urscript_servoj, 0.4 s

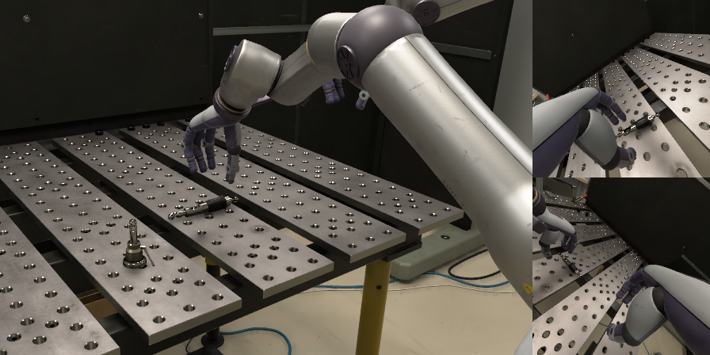R joints -14 20 100 -46 35 40, 582 -230 236, 0 0 -100, 100 0 0, 48, tips 16 19 137, 25 83 138, 6 83 138, -15 84 134. L joints -23 56 70 -45 29 43, 709 3 112, 2 -7 -100, -99 17 -3, 53, tips 16 -17 136, 26 -87 138, 6 -87 138, -15 -89 134. Camera 20 733 476, 58 -74 -35, -78 -63 4
servoj([-0.2363, 0.3503, 1.7377, -0.8036, 0.6027, 0.6912]) # right
rq_move(140) # right
set_thumb([0.016, 0.019, 0.137]) # right
set_index([0.025, 0.083, 0.138]) # right
set_middle([0.006, 0.083, 0.138]) # right
set_ring([-0.015, 0.084, 0.134]) # right
servoj([-0.4045, 0.9699, 1.2229, -0.7913, 0.5072, 0.7574]) # left
rq_move(126) # left
set_thumb([0.016, -0.017, 0.136]) # left
set_index([0.026, -0.087, 0.138]) # left
set_middle([0.006, -0.087, 0.138]) # left
set_ring([-0.015, -0.089, 0.134]) # left

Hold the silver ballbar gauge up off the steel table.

servoj([-0.2362, 0.3505, 1.7365, -0.8002, 0.6033, 0.6884]) # right
rq_move(139) # right
set_thumb([0.017, 0.019, 0.137]) # right
set_middle([0.005, 0.083, 0.138]) # right
servoj([-0.3709, 1.2425, 0.7780, -0.4842, 0.5678, 0.3604]) # left
rq_move(120) # left
set_thumb([0.016, -0.015, 0.136]) # left
set_index([0.026, -0.088, 0.138]) # left
set_middle([0.005, -0.087, 0.138]) # left
